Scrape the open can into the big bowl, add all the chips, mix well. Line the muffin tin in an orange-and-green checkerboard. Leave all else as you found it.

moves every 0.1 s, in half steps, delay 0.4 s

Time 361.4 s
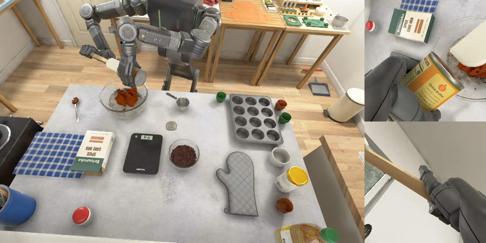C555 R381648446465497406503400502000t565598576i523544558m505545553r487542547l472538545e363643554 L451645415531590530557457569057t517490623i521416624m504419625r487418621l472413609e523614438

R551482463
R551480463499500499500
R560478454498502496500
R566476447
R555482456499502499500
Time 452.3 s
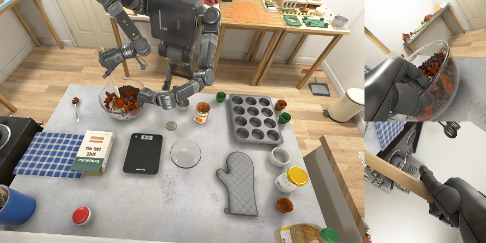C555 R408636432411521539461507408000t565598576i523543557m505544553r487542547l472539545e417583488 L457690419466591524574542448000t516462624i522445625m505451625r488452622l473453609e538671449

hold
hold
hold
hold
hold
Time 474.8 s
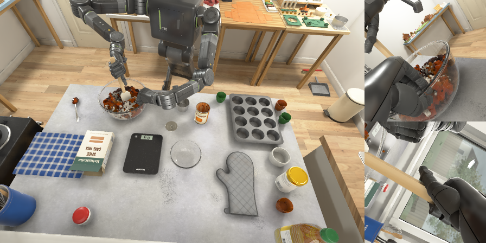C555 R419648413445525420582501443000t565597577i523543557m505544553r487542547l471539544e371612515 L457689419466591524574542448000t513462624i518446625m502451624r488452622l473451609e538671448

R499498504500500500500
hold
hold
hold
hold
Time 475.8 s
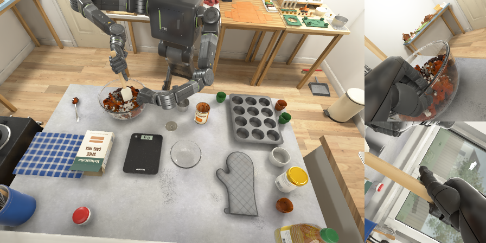C555 R423638409445526421582504444000t564598576i523543557m505544553r487542547l471539544e374605513 L457689419466591524574542448000t513462624i518446625m502451624r488452622l473451609e538671449

hold
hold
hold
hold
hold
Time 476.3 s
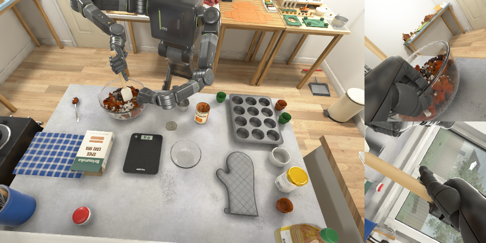C555 R423638409445526421582504444000t564598576i523543557m505544553r487542547l471539544e374605513 L457689419466591524574542448000t513462624i518446625m502451624r488452622l473451609e538671449

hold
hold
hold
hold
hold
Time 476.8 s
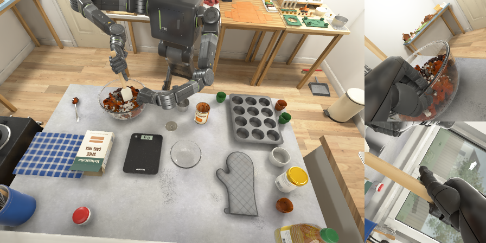C555 R423638409445526421582504444000t564598576i523543557m505544553r487542547l471539544e374605513 L457689419466591524574542448000t513462624i518446625m502451624r488452622l473451609e538671449

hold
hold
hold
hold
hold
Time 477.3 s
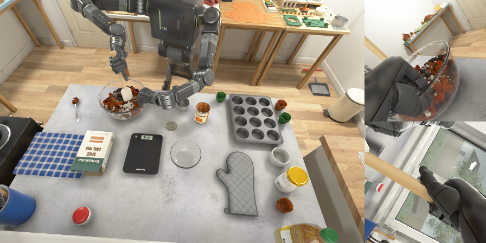C555 R423638409444526421582504444000t564598576i523543557m505544553r487542547l471539544e374605513 L457689419466591524574542448000t513462624i518446625m502451624r488452622l473451609e538671449

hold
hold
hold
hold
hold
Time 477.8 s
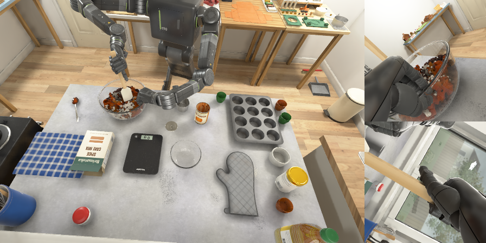C555 R424638409445526421582504444000t564598576i523543557m505544553r487542547l471539544e374605513 L457689419466591524574542448000t513462624i518446625m502451624r488452622l473451609e538671449

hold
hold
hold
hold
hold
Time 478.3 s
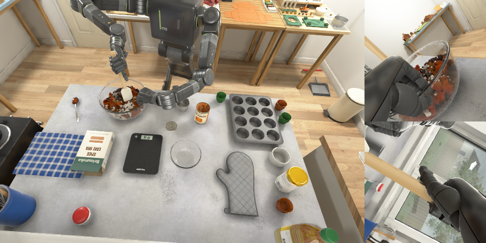C555 R424638409445526421582504444000t564598576i523543557m505544553r487542547l471539544e374605513 L457689419466591524574542448000t513462624i518446625m502451624r488452622l473451609e538671449

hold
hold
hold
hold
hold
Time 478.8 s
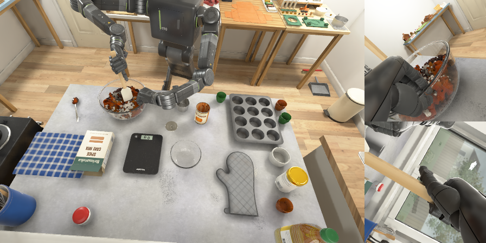C555 R424638409445526421582504444000t564598576i523543557m505544553r487542547l471539544e374605513 L457689419466591524574542448000t513462624i518446625m502451624r488452622l473451609e538671449

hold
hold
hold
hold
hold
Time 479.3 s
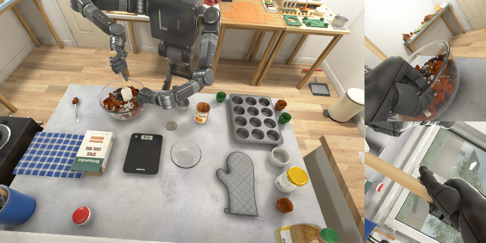C555 R424638409445526421582504444000t564598576i523543557m505544553r487542547l471539544e374605513 L457689419466591524574542448000t513462624i518446625m502451624r488452622l473451609e538671449

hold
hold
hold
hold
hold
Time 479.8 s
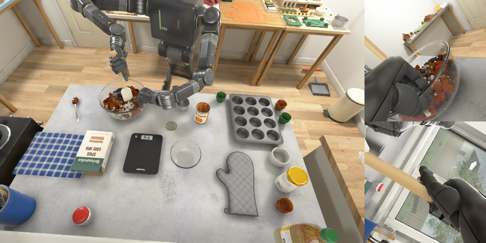C555 R424638409445526421582504444000t564598576i523543557m505544553r487542547l471539544e374605513 L457689419466591524574542448000t513462624i518446625m502451624r488452622l473451609e538671449

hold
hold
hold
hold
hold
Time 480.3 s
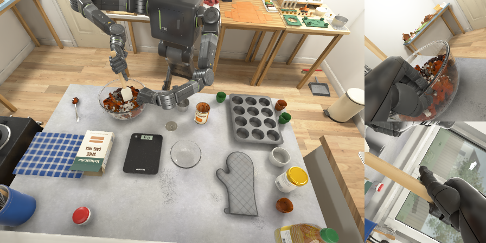C555 R424638409445526421582504444000t564598576i523543557m505544553r487542547l471539544e374605513 L457689419466591524574542448000t513462624i518446625m502451624r488452622l473451609e538671449

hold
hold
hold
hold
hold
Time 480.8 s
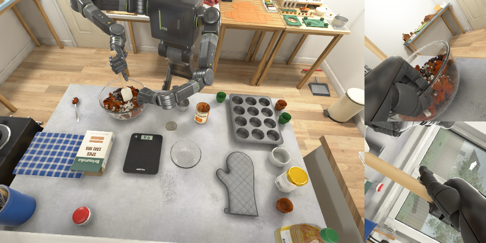C555 R424638409445526421582504444000t564598576i523543557m505544553r487542547l471539544e374605513 L457689419466591524574542448000t513462624i518446625m502451624r488452622l473451609e538671449

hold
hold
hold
R499486510500496497500e498488511
R496484519495490490500
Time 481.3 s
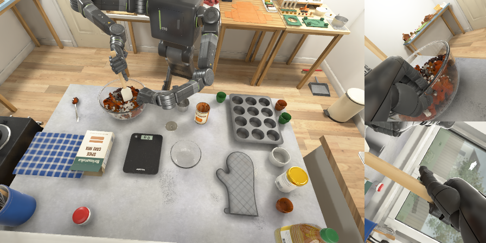C555 R424638409445526421582504444000t564598576i523543557m505544553r487542547l471539544e374605513 L457689419466591524574542448000t513462624i518446625m502451624r488452622l473451609e538671449

R485522524487492476500
R477576522478496462500
R489604509478500462500
R510600495482500472500e501626496
R529574486494500495500e518562470
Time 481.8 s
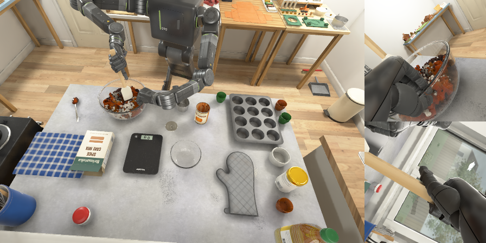C555 R423636411449526418585500447000t564598576i523543557m505544553r487542547l471539544e371608517 L457689419466591524574542448000t513462624i518446625m502451624r488452622l473451609e538671448

R536552482508500515500
R536530482518500531500
R531520485522500538500
R517512494525500540500
R500510503524500542500
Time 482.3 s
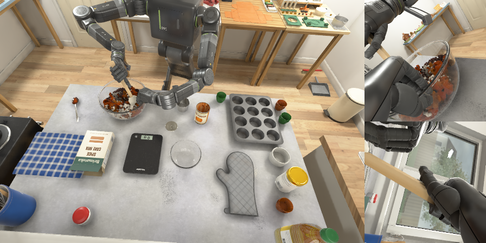C555 R424657411454526415583477448000t564598577i523543557m505544553r487542547l471539544e370630515 L457689419466591524574542448000t513462624i518446625m502451624r488452622l473451609e538671448

R483508512522500540500e518428484
R471506519519500538500e510436498
R453496530515500528500 Lt496471485i501520490m503510494l499501500
R440484537
R439446539502500507500 Li500519491
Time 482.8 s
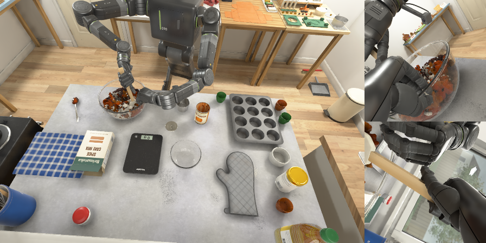C555 R428660408447527420585510448000t562600575i523544558m505545553r487542547l472539544e376616506 L456690419466591525574542448000t513462623i518446625m502451625r488452622l472450609e537671449

R444416536497500500500 Li498516493
R451396534497500497500e478442576 Li497513494
R451394534496500496500e483442580 Li496514494
R436410544496500496500 Li498517492
R421440552497500494500
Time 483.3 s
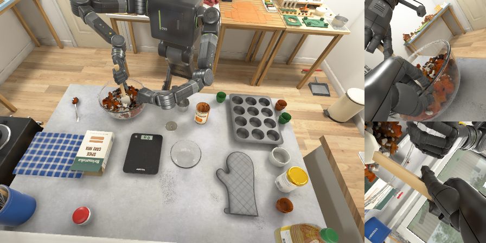C555 R417654415444527421583522448000t562599575i523544559m506545554r488542547l472538544e370607519 L456689419466591524574542448000t516462624i524445626m502451624r488452622l472451609e537671449

R435492543503500503500
R467540524506500511500 Lt493471485i496516493l501501499
R500580503507500513500
R515596492504500507500
R520590491499500499500 Li497517492
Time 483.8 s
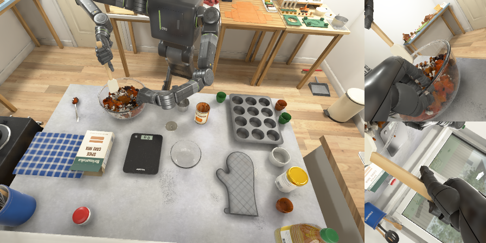C555 R401635426446527420584515448000t563598576i523544558m506545553r488542547l472538544e365601541 L456689419466591524574542448000t516462624i524445626m502451624r488452622l471451609e538671449

R514572494494500492500
R513550495491500486500 Li499518491m503510494
R514536494490500482500 Li501519491
R514524494487500479500e496546499
R514516494484500476500e499546501 Li500518492e499500501
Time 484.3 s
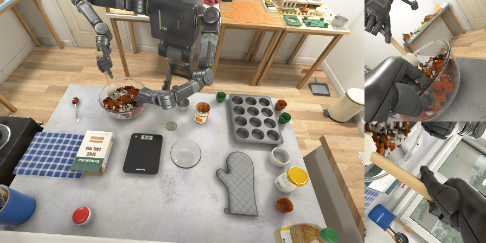C555 R401654426444526421583521449000t563598576i523544558m506545553r488542547l472539544e363613535 L457690419466591524574542448000t514462623i519445625m502451624r488452622l471451609e538671449

R531510485485500478500 Lt494470485i498516493
R553506473488500481500 Li496514494l501500500
R567496464490502488500 Lt492467484i495513494
R568478463493504493500
R561446467497504497500 Li498516493
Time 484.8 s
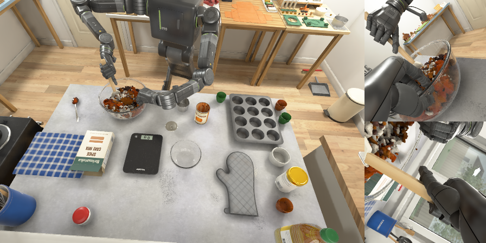C555 R403660424448527419585504447000t565597577i523543557m505544553r487542547l471539544e363622534 L457689419466591524575542448000t516464624i525446625m502453623r488452622l472451609e538671448

R556410470500506503500e532434440
R550388473500506506500e537412447
R549388469502506507500
R538404434502504507500
R530438402500504508500
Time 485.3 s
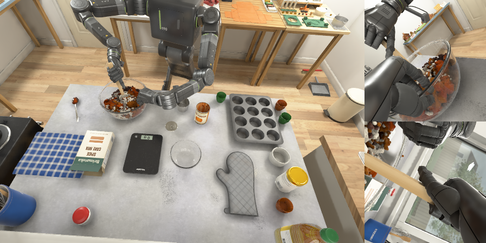C555 R417655415448528419584501446000t565597577i523542557m505544553r487542547l471539544e369618519 L457689419466591524575542448000t515463624i523446625m502452624r488452622l473451609e538671448

R523488409493504502500
R521538443487502496500
R508580486487500493500e502580474
R495596511
R488588522500498500500
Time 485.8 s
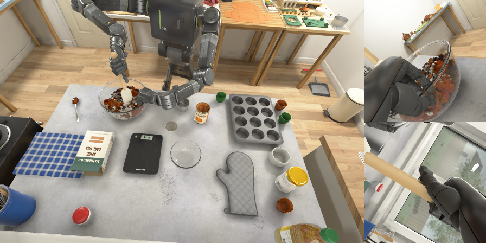C555 R426635399443525422582508443000t564598576i523543557m505544553r487542547l471539544e381604503 L457689419466591524575542448000t515463624i523445626m502452624r488452622l473451609e538671449

R491574519507500504500
R493554516514500508500
R493542519519500509500
R488530524523500513500
R483526533526500516500 Lt493470484i497518491m503510494l500501500
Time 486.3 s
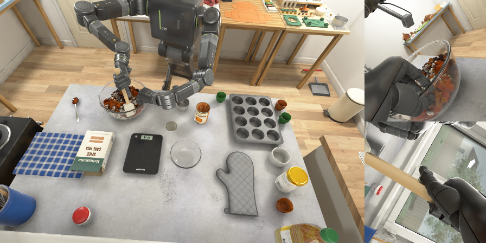C555 R427653396443522421582502442000t564598576i523543557m505544553r487542547l471539544e380620501 L457689419466591524574542448000t515463624i523445626m502452624r488452622l473451609e538671449

R475520547524498515500
R468514560522498512500e477462536
R464502570e473462546
R462484572e470462555 Lt504466482i496520491m503509496r500501500
R465452566503500503500
